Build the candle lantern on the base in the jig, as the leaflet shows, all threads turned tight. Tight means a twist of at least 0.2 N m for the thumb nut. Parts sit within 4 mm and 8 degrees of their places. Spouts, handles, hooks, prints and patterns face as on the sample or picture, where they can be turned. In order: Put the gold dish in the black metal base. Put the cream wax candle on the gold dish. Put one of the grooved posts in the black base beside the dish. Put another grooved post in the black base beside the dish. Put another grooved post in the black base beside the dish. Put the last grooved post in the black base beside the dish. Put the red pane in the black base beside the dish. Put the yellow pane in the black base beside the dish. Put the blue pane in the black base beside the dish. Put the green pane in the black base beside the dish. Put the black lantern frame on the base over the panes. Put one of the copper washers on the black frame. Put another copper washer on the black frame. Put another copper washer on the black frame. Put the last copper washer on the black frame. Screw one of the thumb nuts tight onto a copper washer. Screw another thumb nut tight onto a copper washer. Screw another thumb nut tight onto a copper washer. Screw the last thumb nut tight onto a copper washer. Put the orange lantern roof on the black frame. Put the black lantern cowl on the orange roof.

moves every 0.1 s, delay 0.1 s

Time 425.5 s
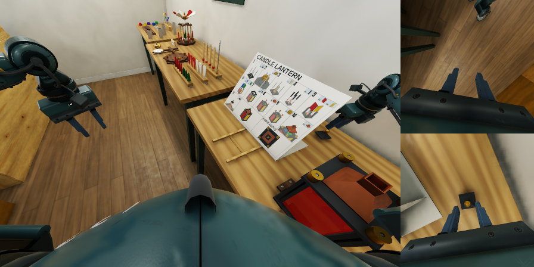C549 R648607353498599517599499515036e624561273 L418581324500600499430500428040e373535264 E500549

R499521502500502500500
R499517501
R499509500
R500503500
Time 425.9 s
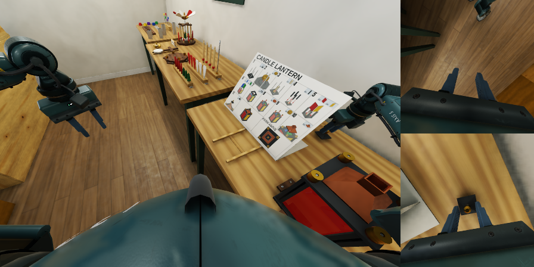C549 R648615353499599517599499513036e623563274 L418581324500600499430500428040e373535264 E500549

hold
hold
R500500500500500500464
hold
hold
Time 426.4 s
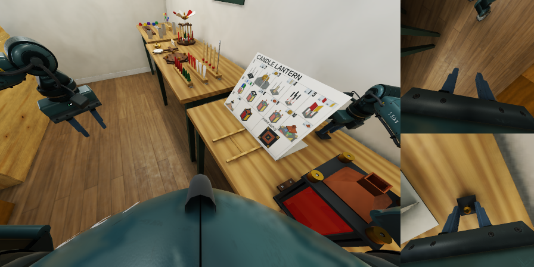C549 R648616353499599517599499513030e623564274 L418581324500600499430500428040e373535264 E500549

hold
hold
hold
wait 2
R500493500
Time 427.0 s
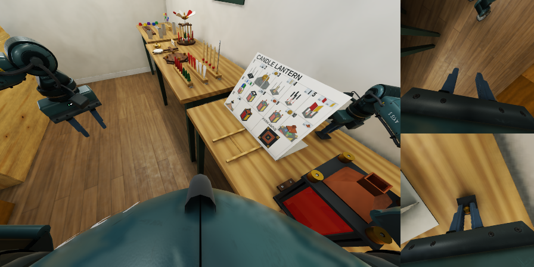C549 R648616353499599517599499513015e623564274 L418581324500600499430500428040e373535264 E500549

R499485499500499500500
R496473496500496500500
R492463490500492500500
R486456480500485500500
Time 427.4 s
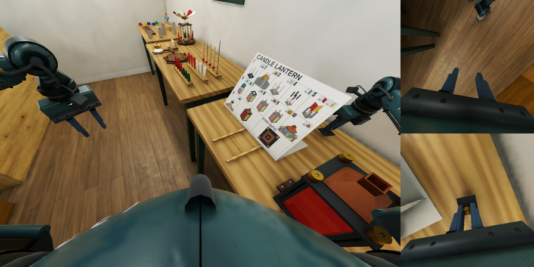C549 R646607352498599517599499517015e624562272 L418581324500600499430499428040e373535264 E500549

R478455472500480500500
R474457466500476500500
R472459464499473501500
R471460463499470501500
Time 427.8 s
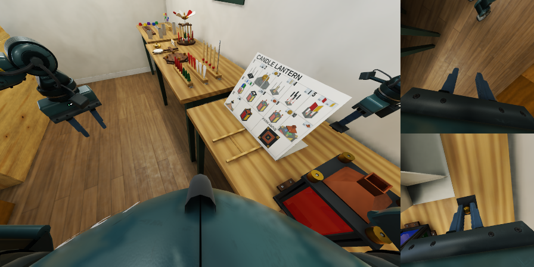C549 R638590342495599516591498542015e631555261 L418581324500600499430499428040e373535264 E500549

R470461462499468501500
R470460462499467501500
R471460462500467501500
R471461461500466501500
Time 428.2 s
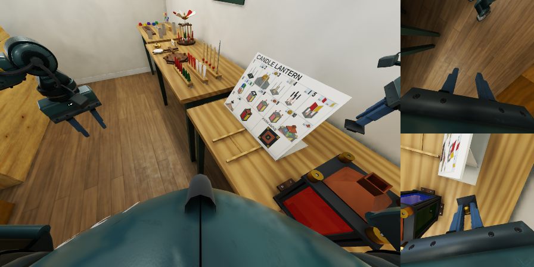C549 R625572326488599511562499579015e636545250 L418581324500600499430499428040e373535264 E500549

R471462460499466501500
R470466460499468500500
R469472459500469501500
R467479456500471502500e499471470
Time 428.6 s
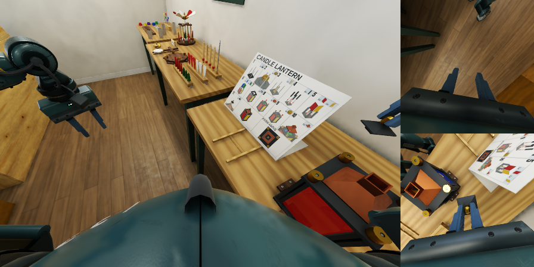C549 R611555306484599502511500599015e637538243 L418581324500600499430499428040e373535264 E500549

R464486453499472502500e495457458
R463494452499475502500e487449451
R465499453500479502500e485463454
R473505463500484501500e490485468
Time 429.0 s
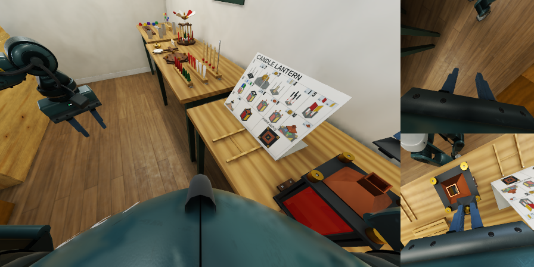C549 R595550286483598495471500596015e634521226 L418581324500600499430499428040e373535264 E500549

R482510475500490501500
R491508488499495501500
hold
R499500500
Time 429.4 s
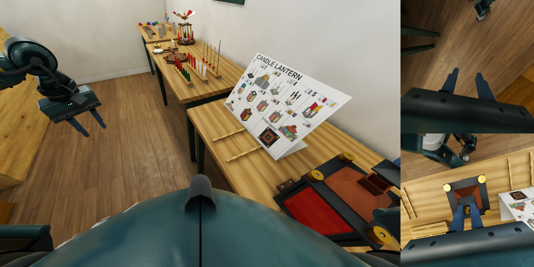C549 R588553276483598492459500591015e631517216 L418581324500600499430500428040e373535264 E500549

hold
hold
R500502500
R500504500
R500504499
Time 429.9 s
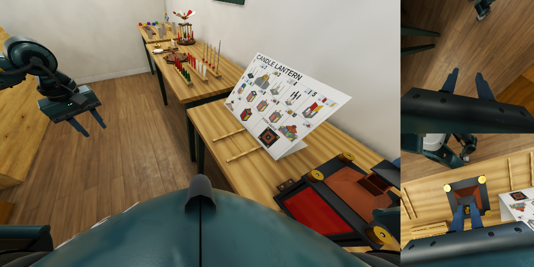C549 R588553276483598492459500591015e631517216 L418581324500600499430500428040e373535264 E500549

R500504499500499499500
R501504500
R501504500
R500505500
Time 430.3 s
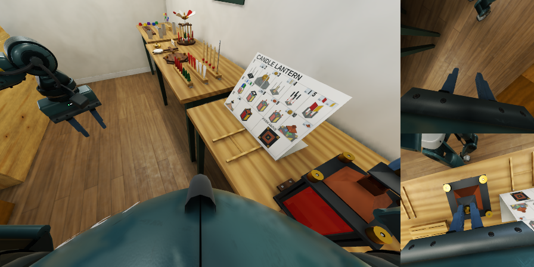C549 R588555276484598492458501591015e631517216 L418581324500600499430500428040e373535264 E500549

R500505500
R500504500
R500504500
R500505500
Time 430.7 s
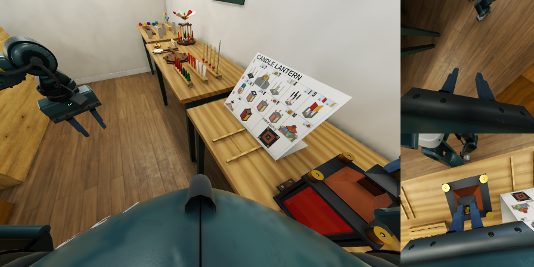C549 R589557276484598492458501591015e631517215 L418581324500600499430500428040e373535264 E500549

R500505500
R500505500
R500505500
hold
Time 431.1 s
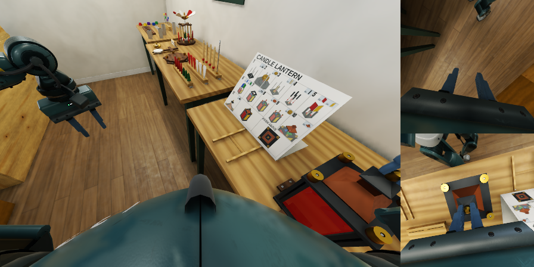C549 R589559276484598492458501591015e631517215 L418581324500600499430500428040e373535264 E500549

R500500500
hold
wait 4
R500500500500500500519
hold
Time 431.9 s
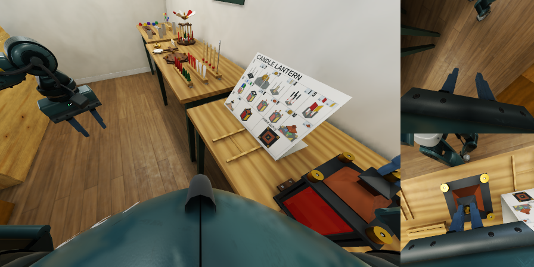C549 R589560276484598492458501591015e631517214 L418581324500600499430500428040e373535264 E500549

hold
hold
hold
hold
R500495500
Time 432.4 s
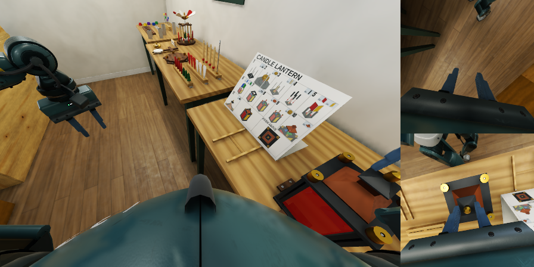C549 R589560276484598492458501591034e631517214 L418581324500600499430500428040e373535264 E500549

R500488500
R501481499
R504476498
R515480495e495494489
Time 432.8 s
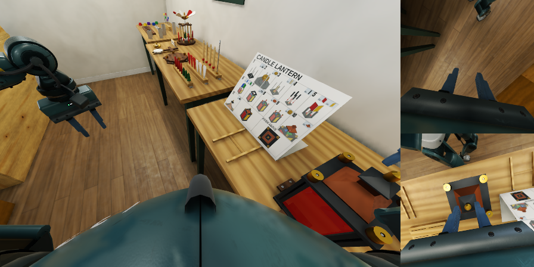C549 R589555276484598492458500591034e631517215 L418581324500600499430500428040e373535264 E500549

R526486490e485485472
R537490485e476478462
R545490483e473477463
R548489482e480487473
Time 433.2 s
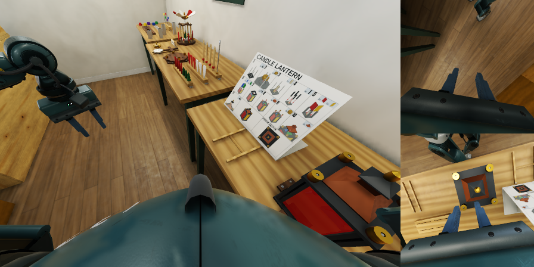C549 R602547271484598492458500591034e625511205 L418581324500600499430500428040e373535264 E500549

R545489483e489498484
R536491487e496503492
R525493491e499503496
R513497495e500501498
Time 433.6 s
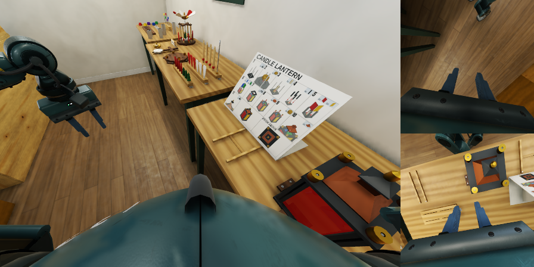C549 R618543265483598492458500591034e619509197 L417581324500600499430500428040e373535264 E500549

hold
hold
R500500501
hold
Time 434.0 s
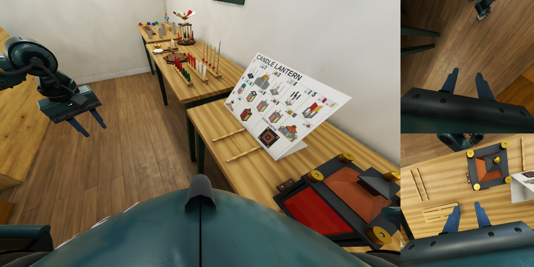C549 R622542263484598492458501591034e619509196 L418582324500600499430500428040e373535264 E500549

hold
hold
hold
hold
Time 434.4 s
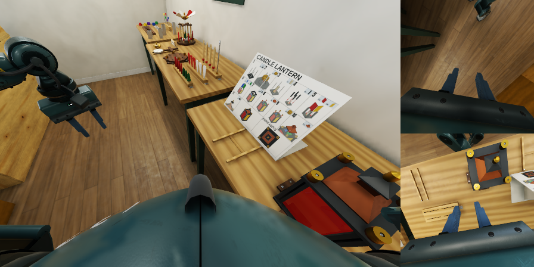C549 R622542263484598492458501591034e619509197 L418582324500600499430500428040e373535264 E500549

hold
hold
hold
hold
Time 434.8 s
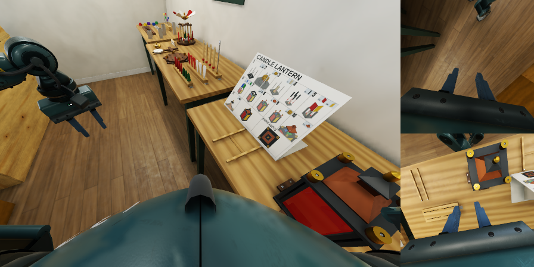C549 R622542263484598492458501591034e619509197 L418582324500600499430500428040e373535264 E500549

done
